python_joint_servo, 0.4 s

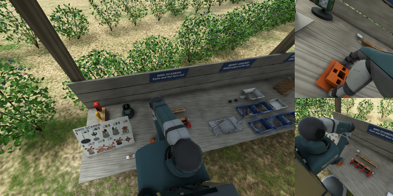R joints -5 102 127 -89 19, 258 44 23, 4 20 -98, 98 -17 0, 76, tips 15 1 124, 21 92 126, 4 92 126. Torso joints 907. Base. Camera 13 160 1051, 59 -11 -80, -17 -98 0
arm.servo_j([-0.093, 1.788, 2.223, -1.546, 0.338])
arm.gripper.move(0.076)
arm.move_thumb(0.015, 0.001, 0.124)
arm.move_index(0.021, 0.092, 0.126)
arm.move_middle(0.004, 0.092, 0.126)
torso.move(0.907)
base.move(0.000, 0.000, 0.000)

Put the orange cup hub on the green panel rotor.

arm.servo_j([-0.092, 1.789, 2.223, -1.546, 0.337])
arm.gripper.move(0.056)
arm.move_thumb(0.015, 0.014, 0.124)
arm.move_index(0.021, 0.082, 0.126)
arm.move_middle(0.004, 0.080, 0.126)
